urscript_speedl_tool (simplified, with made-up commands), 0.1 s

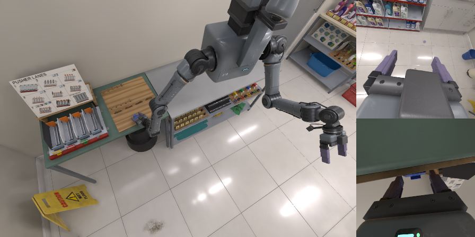R -315 1197 699, -70 37 61, -65 1 -76, 68. L 769 710 216, 27 62 -74, -94 0 -34, 94. Base. Camera 2075, 4 87 50, 100 -4 0

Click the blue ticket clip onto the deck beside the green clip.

right: speedl(in_tool([-0.004, 0.001, 0.003, 0.00, 0.00, 0.00]), a=5)
right: rq_move(180)
left: speedl(in_tool([0.000, 0.000, 0.000, 0.00, 0.00, 0.00]), a=5)
left: rq_move(0)
set_base([0.000, 0.000, 0.00])
